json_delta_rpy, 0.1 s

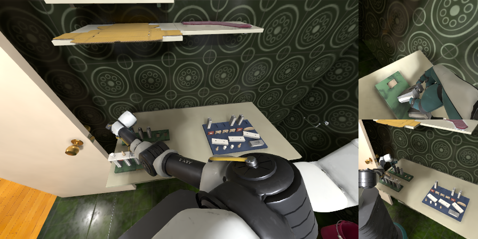R 680 -113 114, 0 0 -100, 98 -17 0, 19, tips 16 23 124, 16 69 125, 7 45 63, -10 43 56, -22 42 51. Base. Head -38 46. Camera 57 -52 764, 55 -43 -72, -62 -79 0

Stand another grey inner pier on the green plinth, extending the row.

{"arm": {"position": {"x": 0.2, "y": 0.0, "z": -1.3}, "grip": 0.04}}
